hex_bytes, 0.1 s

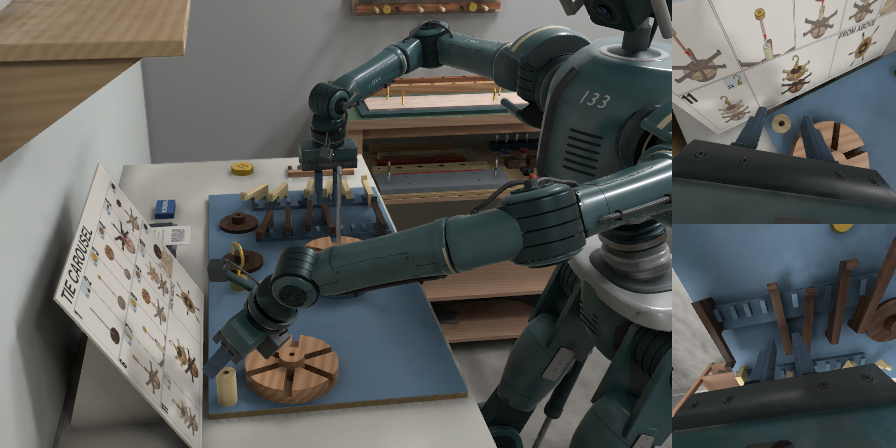R -13 678 1495, -1 100 6, -98 0 -18, 23. L -151 669 927, -52 80 30, 51 1 86, 48. Base. Camera 756, 0 44 90, 100 -1 0

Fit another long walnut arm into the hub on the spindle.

7FB8048097FE80680ACAC8008008008008008008F4800800800
